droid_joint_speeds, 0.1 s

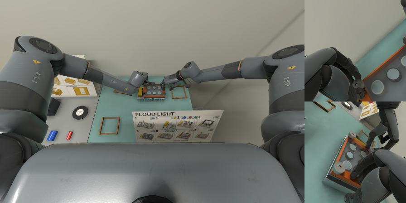R joints 77 53 -119 81 -10 26 77, 546 -111 83, 2 2 -100, 16 99 2, 31, tips 17 23 123, 26 70 125, 6 71 124, -13 40 67. L joints 82 41 -121 97 20 -45 118, 593 54 86, 7 0 -100, -99 9 -7, 17, tips 18 -29 123, 25 -63 125, 6 -62 124, -14 -43 56. Torso joints 759. Base. Head 0 62. Camera 111 -1 695, 47 0 -88, 0 -100 0

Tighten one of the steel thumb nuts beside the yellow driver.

[0.00, 0.01, 0.00, 0.00, 0.00, 0.00, 0.00, 0.61, 0.000, 0.000, 0.000, 0.000, 0.000, 0.000, 0.000, 0.000, 0.000, 0.000, 0.000, 0.000, -0.01, 0.03, -0.01, -0.02, -0.10, 0.14, -0.09, 0.99, 0.000, 0.000, 0.000, 0.000, 0.000, 0.000, 0.000, 0.000, 0.000, 0.000, 0.000, 0.000, 0.000, 0.000, 0.000, 0.00, 0.00, 0.00]
